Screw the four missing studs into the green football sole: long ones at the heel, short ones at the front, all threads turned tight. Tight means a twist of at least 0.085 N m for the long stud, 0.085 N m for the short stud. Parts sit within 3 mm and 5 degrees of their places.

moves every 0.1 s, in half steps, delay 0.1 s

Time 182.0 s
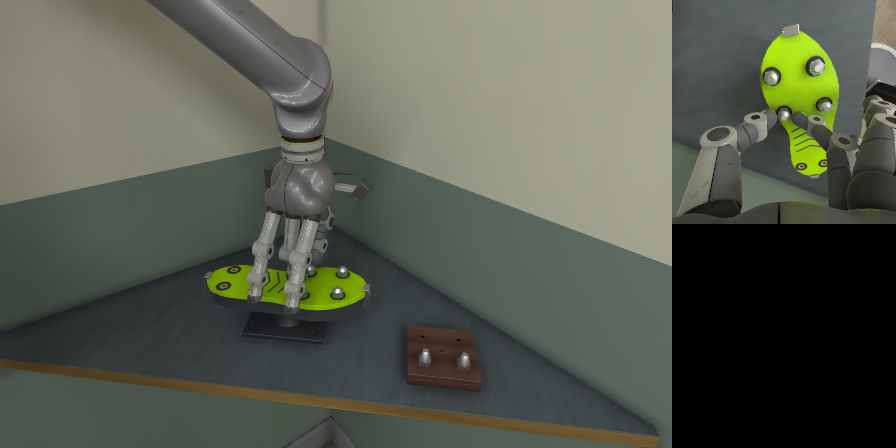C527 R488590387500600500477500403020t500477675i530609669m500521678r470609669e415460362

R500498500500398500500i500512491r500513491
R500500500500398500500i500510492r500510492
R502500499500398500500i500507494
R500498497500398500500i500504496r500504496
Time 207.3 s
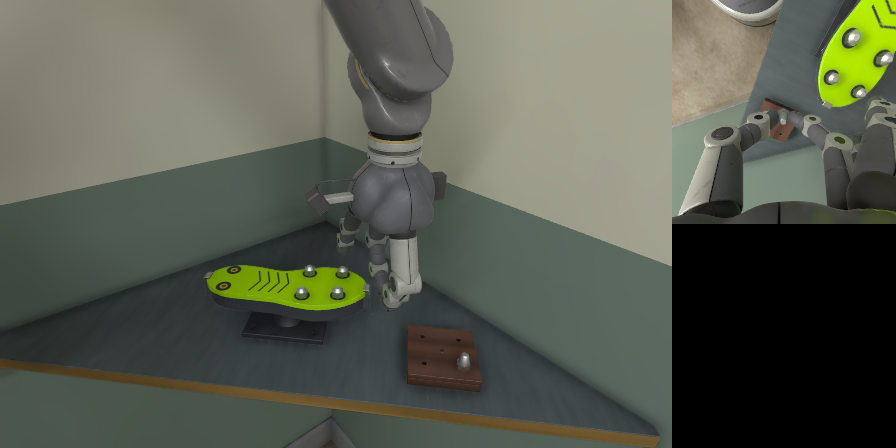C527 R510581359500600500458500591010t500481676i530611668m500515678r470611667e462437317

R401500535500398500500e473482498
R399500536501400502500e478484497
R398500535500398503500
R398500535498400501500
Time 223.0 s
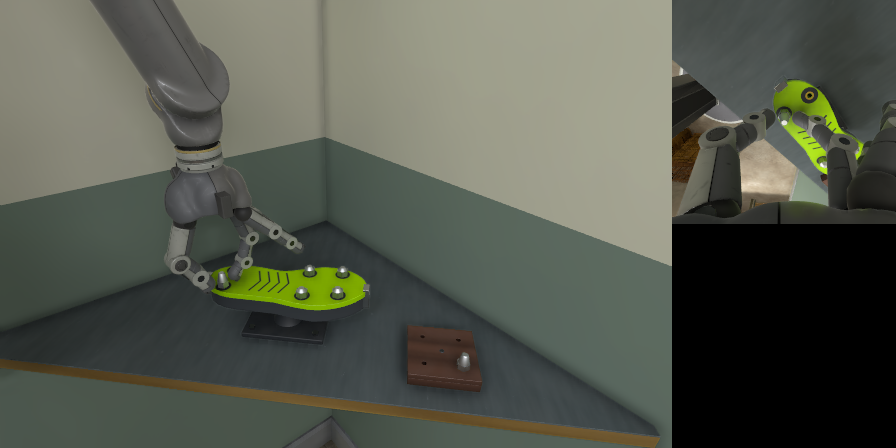C527 R454590379500600500563500578022t500476676i530624657m500522678r470625657e425436339

R500498500500394500500
R500498500500396500500
R500498500500396500500
R500500500500394500500
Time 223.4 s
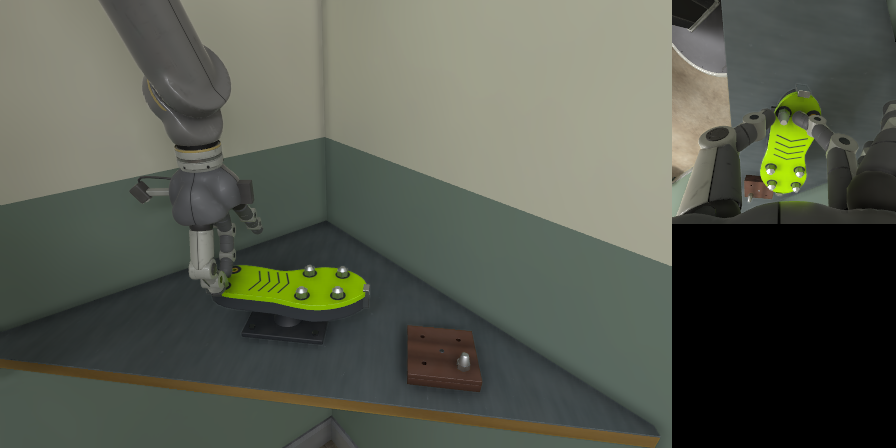C527 R454590379501600500485500599022t500476676i530624657m500522678r470625657e433435335

R500500500498394501500
R500500500498396501500e533502487
R500502500501396502500
R499502498501394502500
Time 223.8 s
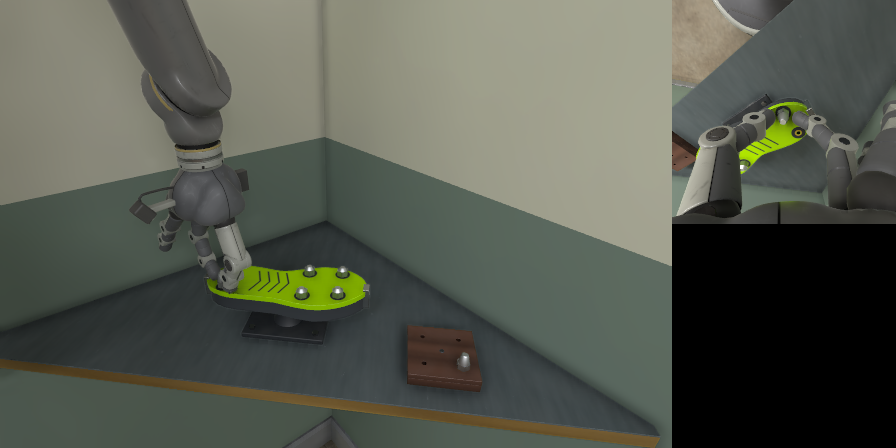C527 R454590379500600500417500556022t500476676i530624657m500522678r470625657e441435332

R502500499500394500500
R502500499500396500500
R500500500500404500500e527504489
R500500500500440500500
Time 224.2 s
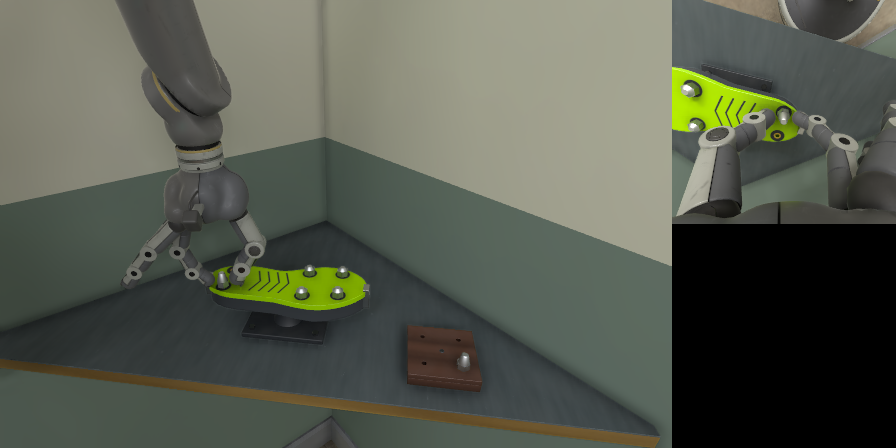C527 R454590379500600500403500477022t500476676i530624657m500522678r470625657e449436329

hold
hold
hold
Rt500505500m500494500
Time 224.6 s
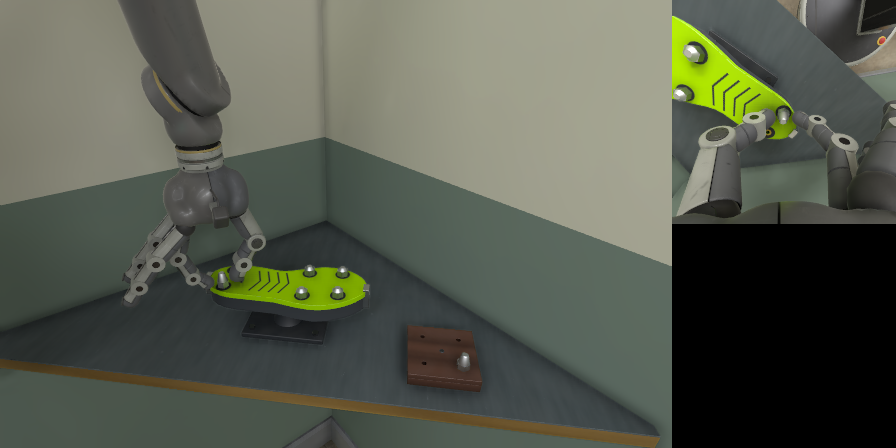C527 R454590379500600500408500461022t500476676i530624657m500522678r470625657e449436329

R500500500500506500500
R500500500500510500500t500505500m500494499
R500500500500518500500t500505500m500494499
R500500500500538500500t500505500m500499500
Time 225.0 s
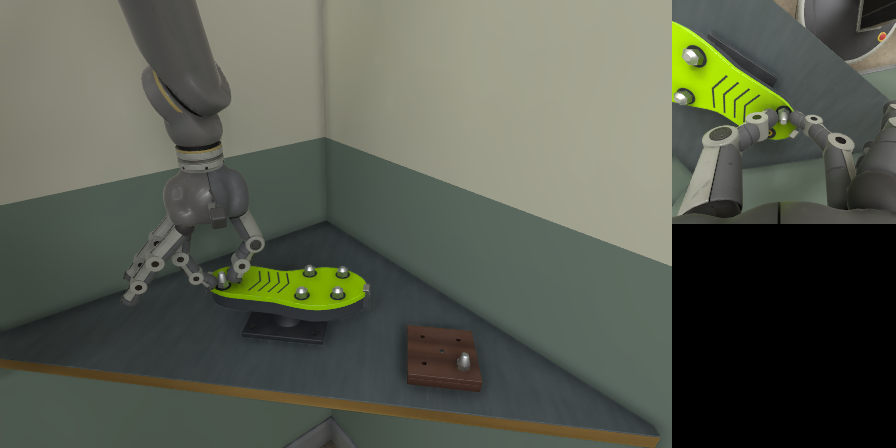C527 R454590379500600500406500466013t500480676i530624657m500517678r470625657e449436329

R500500500500562500500t500502499i500499501m500495498r500498501
R500500500500582500500t500502498i500496504m500494497r500495504
R498500501500594500500t500504498i500494505m500492497r500493506
R500500500500600500500i500492506m500493498r500493506
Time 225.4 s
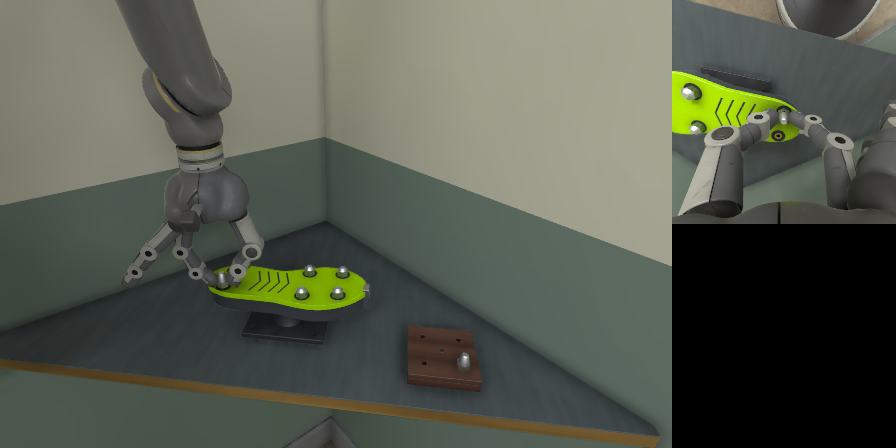C527 R454590379500600500402500518011t500481676i530622659m500516678r470621659e443435332

R500500500500600500500i500492506r500492506
R500500500500600500500i500494505r500493505
R499500498500600500500i500495504r500494504e459500516
R499500498500600500500i500494504r500495503
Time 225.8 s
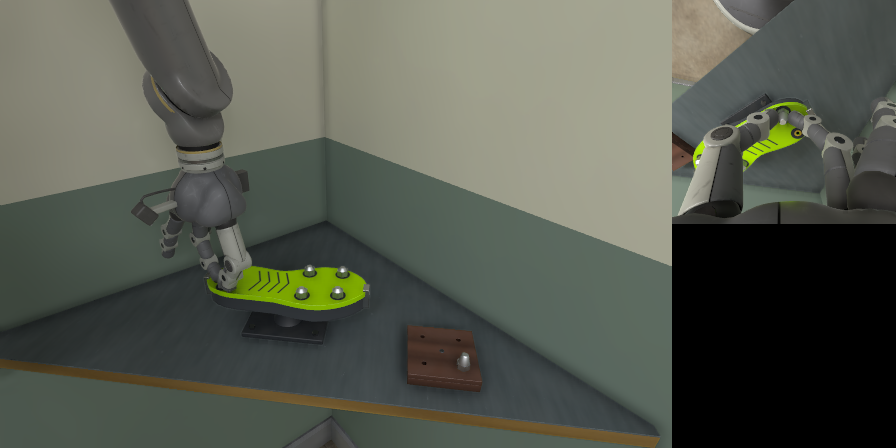C527 R454590379500600500444500583011t500481676i530614666m500515678r470613666e436435335

R499500498500600500500
R499500498500600500500
R499500498500600500500
R499500498500600500500
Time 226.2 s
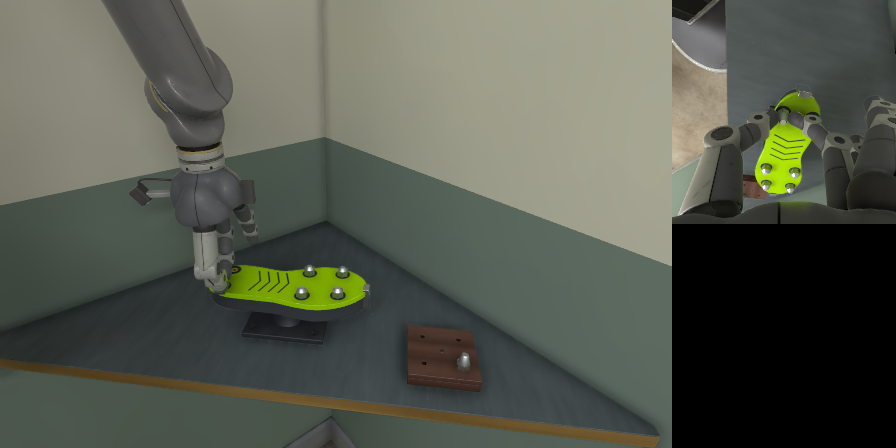C527 R455590379500600500519500598011t500481676i530609669m500515678r470608669e428435338

R499500498500600500500
R497500500498598501500
R497498500498600501500
R497498500500600500500e455508517
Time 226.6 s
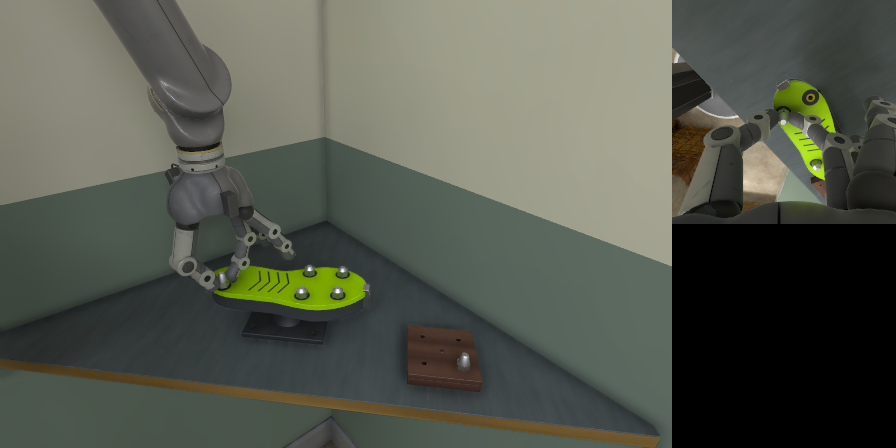C527 R455590379500600500583500556011t500481676i530609669m500516678r470608669e420437341

R497498500500600500500
R499500498500600500500
R499502498500600500500
R497502500500600500500
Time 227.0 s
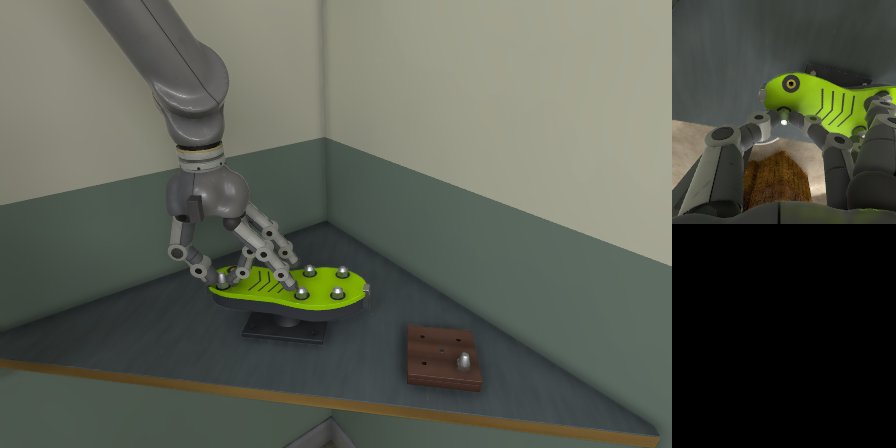C527 R455590379500600500598500481010t500482676i530609669m500516679r470608669e411439345

R497502500500598500500
R497502500500598500500
R497502500500600500500e446528521
R497502500498600501500
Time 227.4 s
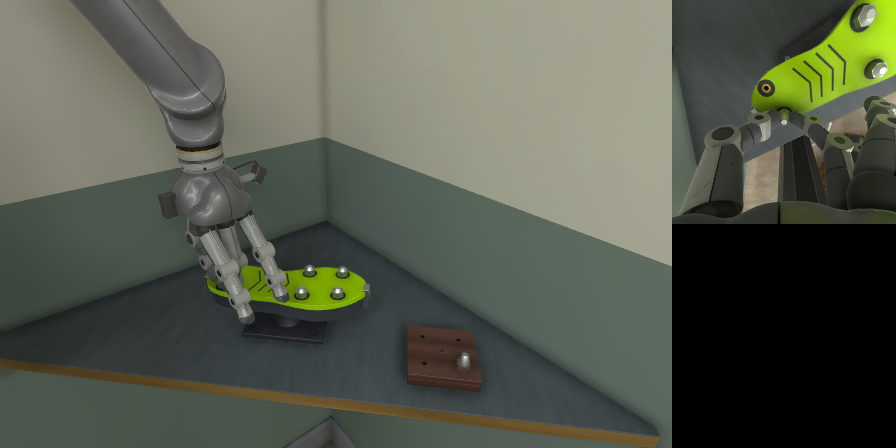C527 R455590379500600501557501418010t500483675i530609669m500517679r470608669e400444349

R497502500498600501500
R497502500500600500500
R497500500500594500500
R497500500500558500500
